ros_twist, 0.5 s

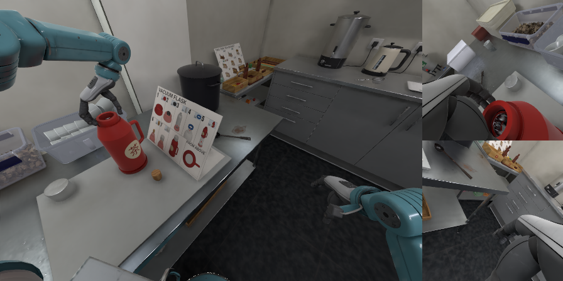R 428 -266 122, 0 0 -100, 100 0 0, 96, tips 15 -12 123, 21 106 124, 4 106 125. L 478 493 285, 0 0 -100, 86 -51 0, 71, tips 15 -3 124, 21 -90 125, 4 -90 125. Base. Head 14 43. Camera 147 20 573, 71 18 -68, 25 -97 0

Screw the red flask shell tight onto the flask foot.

right_twist: {linear: {x: 0.000, y: 0.000, z: 0.000}, angular: {x: 0.00, y: 0.00, z: 0.00}}
right_gripper: {position: 0.096}
right_thumb: {thumb_x: 0.000, thumb_y: 0.000, thumb_z: 0.000}
right_index: {index_x: 0.000, index_y: 0.000, index_z: 0.000}
right_middle: {middle_x: 0.000, middle_y: 0.000, middle_z: 0.000}
left_twist: {linear: {x: -0.002, y: 0.003, z: 0.000}, angular: {x: 0.00, y: 0.00, z: -0.03}}
left_gripper: {position: 0.046}
left_thumb: {thumb_x: 0.003, thumb_y: -0.057, thumb_z: -0.009}
left_index: {index_x: 0.000, index_y: 0.036, index_z: -0.004}
left_middle: {middle_x: 0.000, middle_y: 0.021, middle_z: -0.003}
cmd_vel: {linear: {x: 0.000, y: 0.000}, angular: {z: 0.000}}
head: {pan: 0.00, tilt: 0.00}
